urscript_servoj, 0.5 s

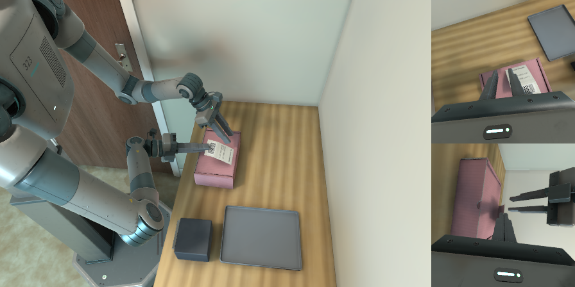R joints 34 12 -106 101 -45 -96 16, 501 42 913, 97 7 -24, 25 -7 97, 0. L joints 16 11 -30 111 14 -88 12, 593 70 927, 46 -23 -86, -41 -91 2, 30. Torso joints 898. Base. Camera 513 -639 1794, 3 62 -78, 99 -10 -5
servoj([0.6018, 0.2162, -1.8456, 1.7700, -0.7793, -1.6738, 0.2823]) # right
rq_move(255) # right
servoj([0.2838, 0.1945, -0.5263, 1.9434, 0.2504, -1.5357, 0.2028]) # left
rq_move(196) # left
set_torso([0.898])
set_base([0.000, 0.000, 0.0000])

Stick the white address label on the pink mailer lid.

servoj([0.5703, 0.1951, -1.8625, 1.6655, -0.7982, -1.6290, 0.3510]) # right
servoj([0.2912, 0.1348, -0.6053, 1.8769, 0.1989, -1.5059, 0.1892]) # left
set_base([0.000, 0.000, 0.0003])
